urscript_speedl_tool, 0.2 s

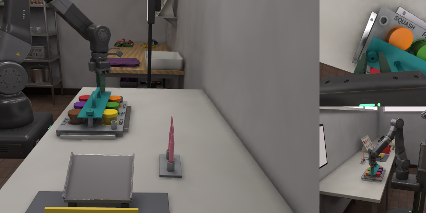R -241 318 1120, 0 100 0, 55 0 -84, 26. Base. Camera 1268, 1 33 94, 100 -4 0

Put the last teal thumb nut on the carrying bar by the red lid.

speedl(in_tool([-0.001, 0.000, 0.009, 0.00, 0.00, 0.00]), a=5)
rq_move(203)
set_base([0.000, 0.000, 0.00])
